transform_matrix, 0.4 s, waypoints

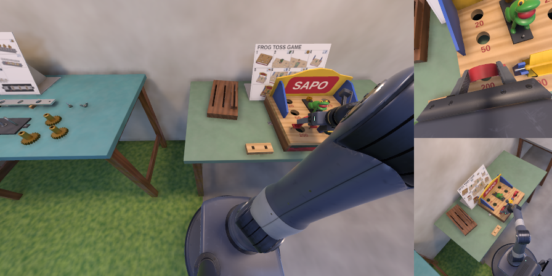R 434 -287 124, 62 2 -79, 2 -100 0, 61. Base. Head 0 53. Camera 14 153 561, 60 0 -80, 0 -100 0
matrix: 0.787 0.023 0.616 0.434 0.017 -1.000 0.016 -0.287 0.616 -0.002 -0.787 0.124; gripper: 0.061
base: 0.000 0.000 0.000
head: 0.000 0.926

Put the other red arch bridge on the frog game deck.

matrix: 0.787 0.015 0.616 0.439 0.016 -1.000 0.004 -0.283 0.616 0.006 -0.788 0.115; gripper: 0.051
